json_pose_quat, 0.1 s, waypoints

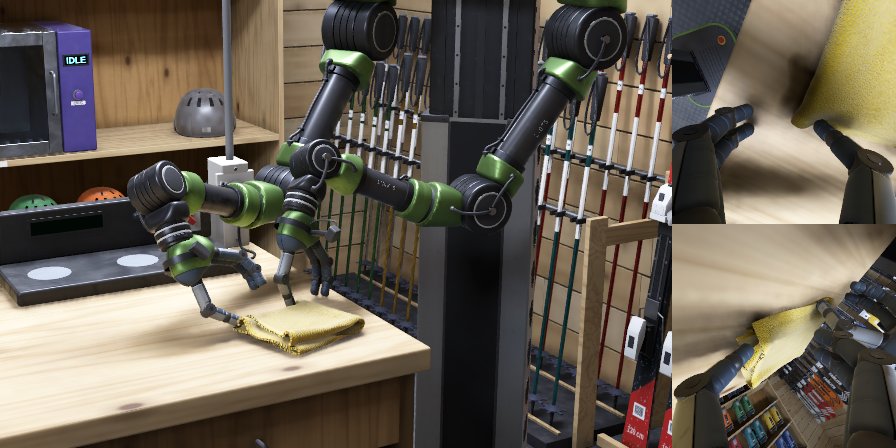R 610 -278 950, -33 68 -65, -83 12 54, 66, tips 0 -43 145, 12 41 146, -12 41 146. L 474 -215 921, 0 11 -99, 94 -34 -4, 66, tips 0 42 145, 12 -41 147, -12 -41 147. Camera 2268 363 1561, -93 -27 -26, -28 96 0
{"right": {"position": [0.610, -0.278, 0.950], "rotation": [0.068, -0.522, 0.744, 0.411], "gripper": 0.066, "thumb": [0.000, -0.043, 0.145], "index": [0.012, 0.041, 0.146], "middle": [-0.012, 0.041, 0.146]}, "left": {"position": [0.474, -0.215, 0.921], "rotation": [0.048, -0.819, -0.572, -0.032], "gripper": 0.066, "thumb": [0.000, 0.042, 0.145], "index": [0.012, -0.041, 0.147], "middle": [-0.012, -0.041, 0.147]}}

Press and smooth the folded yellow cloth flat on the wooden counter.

{"right": {"position": [0.608, -0.283, 0.951], "rotation": [0.067, -0.522, 0.744, 0.412], "thumb": [0.000, -0.042, 0.145]}, "left": {"position": [0.474, -0.215, 0.918], "rotation": [0.053, -0.818, -0.572, -0.020], "gripper": 0.067, "thumb": [0.000, 0.044, 0.146]}}
